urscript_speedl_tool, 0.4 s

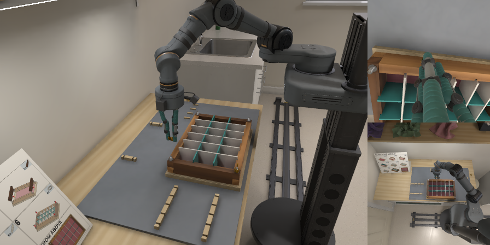R -62 568 871, 0 100 0, -56 0 83, 16. Base. Camera 671, -2 50 86, 100 3 0

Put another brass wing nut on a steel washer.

speedl(in_tool([0.128, -0.159, -0.052, 0.00, 0.00, -1.37]), a=5)
rq_move(237)
set_base([0.000, 0.000, 0.000])
